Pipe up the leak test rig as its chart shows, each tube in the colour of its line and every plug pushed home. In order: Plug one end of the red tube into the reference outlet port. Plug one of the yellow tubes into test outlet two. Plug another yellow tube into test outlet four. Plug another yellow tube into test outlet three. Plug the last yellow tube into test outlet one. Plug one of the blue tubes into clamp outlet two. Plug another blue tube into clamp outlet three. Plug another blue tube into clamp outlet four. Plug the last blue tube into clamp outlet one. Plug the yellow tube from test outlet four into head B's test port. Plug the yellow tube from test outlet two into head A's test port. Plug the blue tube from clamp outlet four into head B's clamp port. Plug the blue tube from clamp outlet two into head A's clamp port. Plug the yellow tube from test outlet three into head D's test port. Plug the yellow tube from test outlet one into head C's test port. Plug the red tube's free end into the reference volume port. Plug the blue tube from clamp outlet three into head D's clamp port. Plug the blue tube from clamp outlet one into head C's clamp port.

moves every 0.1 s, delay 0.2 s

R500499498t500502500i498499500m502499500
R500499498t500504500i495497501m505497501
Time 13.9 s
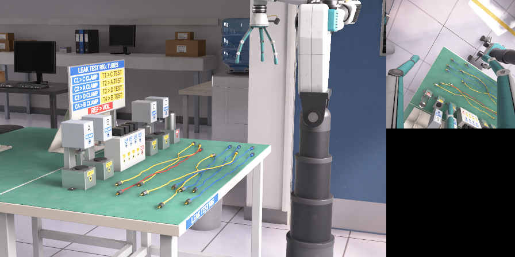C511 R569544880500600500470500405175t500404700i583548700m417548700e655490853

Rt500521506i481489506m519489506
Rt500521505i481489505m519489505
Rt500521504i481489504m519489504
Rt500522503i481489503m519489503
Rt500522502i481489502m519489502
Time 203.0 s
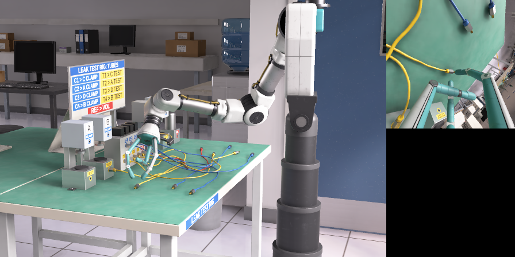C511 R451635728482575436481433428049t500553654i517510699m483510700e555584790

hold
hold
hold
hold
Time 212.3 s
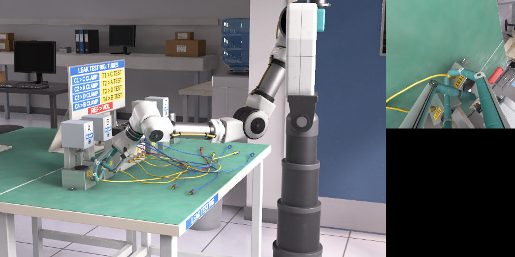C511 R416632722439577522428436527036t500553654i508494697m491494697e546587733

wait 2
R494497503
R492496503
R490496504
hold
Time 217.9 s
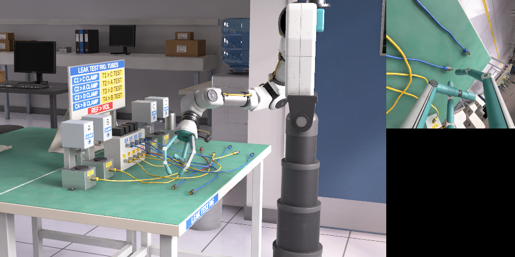C511 R483631727479575437477433429049t500553654i517510699m482510699e579573816

hold
R500510499
R499521498
R499526498
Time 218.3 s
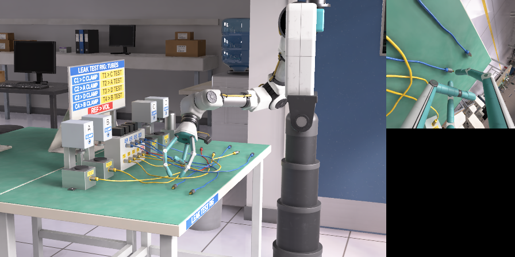C511 R483632727480575437477433429049t500553654i517510699m482510699e579573816

R499522498499500500500
R500514499
hold
hold
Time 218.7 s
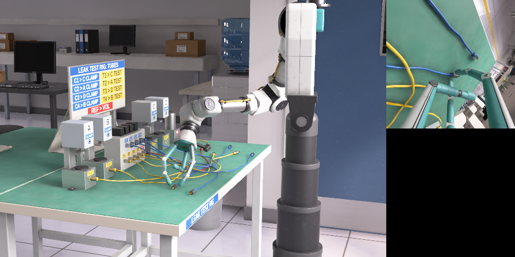C511 R483640727480574436477433429049t500553654i517510699m482510699e579575814

hold
R501499499
hold
Ri492495498m509495498
hold
Ri492495499m509495499
Ri492496499m508495499
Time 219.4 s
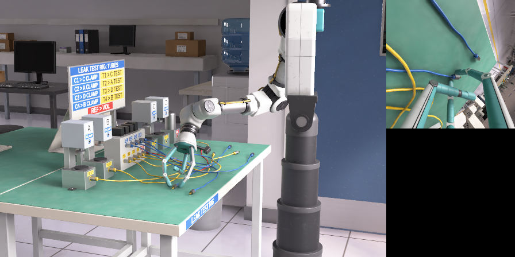C511 R483641727480574436477433430047t500553654i516509699m484509699e579575814

Ri492496499m508495498
Ri491496498
Ri492496498m507496498
Rm507497498
Ri493497498
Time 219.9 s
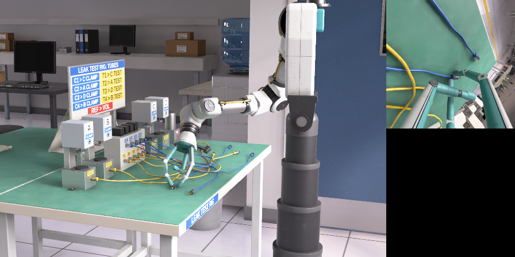C511 R483640727480574436477432430039t500553654i511506699m489506699e579575814

hold
Rm506497498
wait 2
R501500499
R501499499
R501497499
R501494499
R501489499
R500483499
R500478499i494499498m506499498
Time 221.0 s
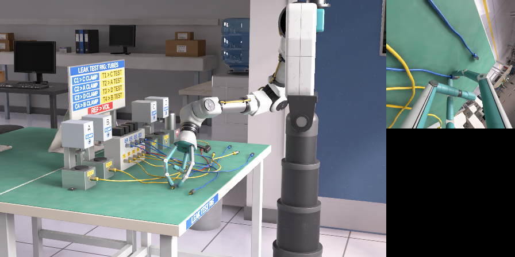C511 R483639727480574436477433430038t500553654i510504699m489504699e579575814

R500476499
R501482499
R501489498
hold
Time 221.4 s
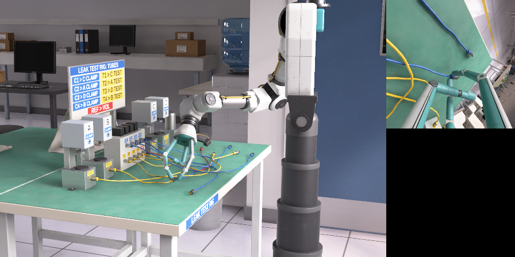C511 R483633727480574436477433429037t500553654i510504699m489504699e578573816

hold
hold
R496488501500505501500
R491478504500511501500
R487472506501517500500
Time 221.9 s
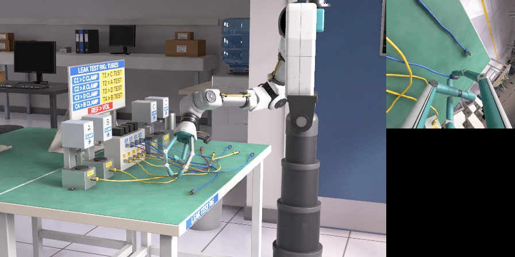C511 R483631727480574436477433430037t500553654i510504699m489504699e578573816

R485473507501521500500
R483475507500523500500
R483477506500524500500
R483479506500525501500
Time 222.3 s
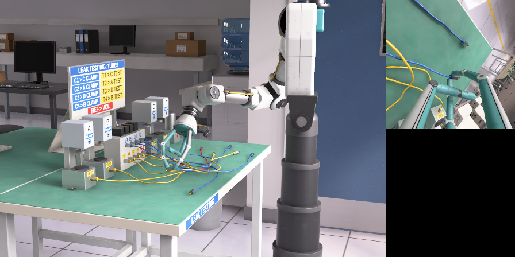C511 R478624729470574440467433433037t500553654i510504699m489504699e580573816

R483482507500525501500
R483483506500525501500e508521473
R482485507500525500500e504522469
R482485506500525500500
